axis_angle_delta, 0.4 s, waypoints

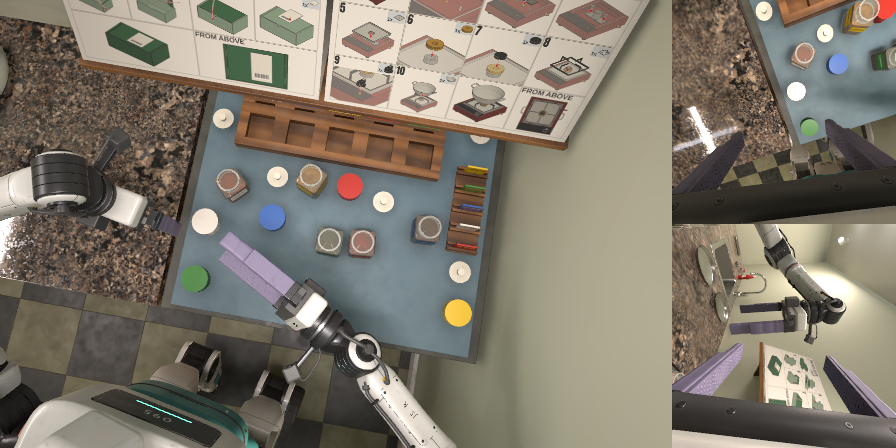R 436 -20 372, 30 95 11, 16 -17 97, 128. L 440 175 279, 0 0 -100, 0 -100 0, 128. Base. Camera 423 -197 1158, 14 5 -99, 36 -93 1

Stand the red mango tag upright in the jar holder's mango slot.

right position: 7.2 -6.7 -6.5; rotation: -0.11 0.75 -0.65 37.1
left position: 0.0 0.0 0.0; rotation: 0.66 -0.73 -0.20 0.1
base: 0.0 0.0 0.0
